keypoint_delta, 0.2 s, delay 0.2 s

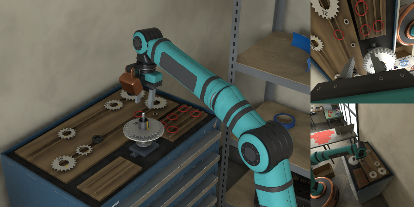R -46 941 1548, -7 99 -10, 78 -1 -63, 48. Camera 1073, 0 52 85, 100 1 0

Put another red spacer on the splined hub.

R474559578511501516511501515
